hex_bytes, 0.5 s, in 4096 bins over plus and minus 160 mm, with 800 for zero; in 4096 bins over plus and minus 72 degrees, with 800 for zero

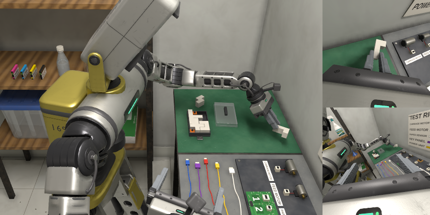R 68 538 456, 30 17 94, 94 12 -32, 110. L 455 828 1004, 60 72 -35, -51 0 -86, 15. Base. Camera 880, 1 60 80, 100 -1 0

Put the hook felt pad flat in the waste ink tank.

8008008008008008000003988843635F97FBA10E24800800800
